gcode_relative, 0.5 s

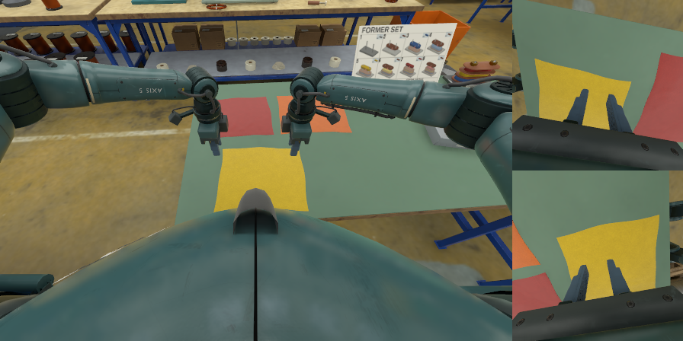R 510 -116 961, 1 0 -100, -100 -1 -1, 33. L 510 122 962, 1 -1 -100, 100 1 1, 32. Base. Head 0 55. Camera 101 0 1419, 57 0 -82, 0 -100 0

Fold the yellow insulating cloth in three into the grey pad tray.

T1 G91 G1 X10.9 Y-19.6 Z-62.3 A0.0 B0.0 C0.0 S51.9
T2 G91 G1 X11.6 Y-18.6 Z-62.1 A0.0 B0.0 C0.0 S51.9
